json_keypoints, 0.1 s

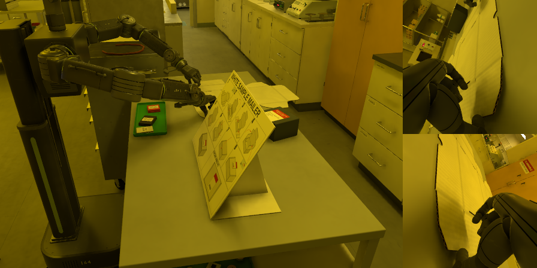R 629 -116 11, 42 4 -91, 43 87 24, 27, tips 13 12 91, 13 65 91, 5 37 62, -8 34 56, -17 33 50. L 609 209 13, 43 -3 -90, -45 86 -24, 27, tips 13 -11 91, 13 -65 91, 5 -37 62, -8 -34 55, -18 -32 50. Base. Camera 404 -1365 621, 12 86 -49, 99 -15 -2
{"right": {"points": [577.9, -120.4, 120.0, 618.7, -136.5, 5.9, 638.8, -95.8, 16.9], "thumb": [13.3, 11.7, 91.4], "index": [13.3, 65.4, 91.2], "middle": [5.1, 36.7, 62.2], "ring": [-8.3, 33.7, 55.7], "little": [-17.5, 32.9, 49.9]}, "left": {"points": [558.4, 212.7, 121.7, 598.9, 228.8, 7.4, 620.0, 188.5, 18.9], "thumb": [13.5, -11.2, 91.4], "index": [13.4, -64.9, 91.2], "middle": [5.0, -36.6, 62.4], "ring": [-8.5, -33.7, 55.5], "little": [-18.3, -32.2, 50.4]}, "base": [0.0, 0.0, 0.000]}

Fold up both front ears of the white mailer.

{"right": {"points": [530.0, -114.8, 120.7, 573.3, -122.8, 8.0, 586.9, -95.2, 15.7], "thumb": [18.1, 16.3, 88.8], "index": [13.3, 65.5, 91.3], "middle": [4.9, 36.7, 62.8], "ring": [-8.4, 34.0, 56.2], "little": [-17.2, 33.0, 49.9]}, "left": {"points": [521.2, 213.8, 122.1, 564.5, 221.5, 9.4, 578.0, 194.0, 17.1], "thumb": [17.5, -17.2, 87.4], "index": [13.2, -65.6, 90.5], "middle": [5.0, -36.8, 62.9], "ring": [-8.5, -34.0, 56.0], "little": [-18.1, -32.2, 50.4]}, "base": [0.1, 0.0, 0.000]}
